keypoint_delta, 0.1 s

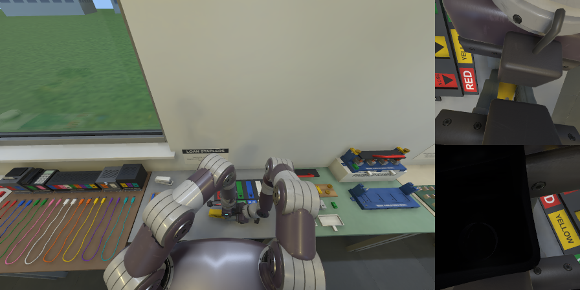R 62 871 308, -72 69 11, 14 -1 99, 33. L 49 839 310, 0 100 1, -13 1 -99, 28. Base. Camera 891, 0 70 71, 100 0 0

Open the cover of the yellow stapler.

R500500500504499533495500467 L499499500507499526500500471 B500500500
